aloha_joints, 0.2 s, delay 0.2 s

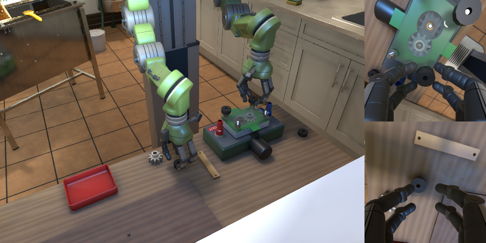R joints 9 -5 52 59 130 134 108, 515 -266 918, 0 -1 -100, 97 23 0, 33, tips 18 -25 147, 18 25 147, -18 25 147, -18 -25 147. L joints -20 -25 89 46 55 -141 104, 452 59 999, 0 0 -100, -87 -49 0, 26, tips 19 22 147, 18 -21 147, -18 -21 147, -18 21 146. Torso joints 792. Base. Camera 1087 -518 1548, -71 34 -61, 45 89 -3
[-0.356, -0.442, 1.549, 0.805, 0.955, -2.462, 1.820, 0.21, 0.019, 0.022, 0.147, 0.018, -0.021, 0.147, -0.018, -0.021, 0.147, -0.018, 0.021, 0.146, 0.151, -0.079, 0.900, 1.026, 2.269, 2.337, 1.892, 0.26, 0.018, -0.025, 0.147, 0.018, 0.025, 0.147, -0.018, 0.025, 0.147, -0.018, -0.025, 0.147, 0.792, 0.000, 0.000, 0.000]

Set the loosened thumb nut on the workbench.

[-0.359, -0.431, 1.543, 0.799, 0.953, -2.459, 1.817, 0.33, 0.018, 0.028, 0.147, 0.018, -0.028, 0.147, -0.018, -0.029, 0.147, -0.018, 0.029, 0.147, 0.151, -0.077, 0.899, 1.024, 2.269, 2.336, 1.893, 0.27, 0.019, -0.025, 0.146, 0.018, 0.025, 0.147, -0.018, 0.025, 0.147, -0.018, -0.026, 0.146, 0.792, 0.000, 0.000, 0.000]
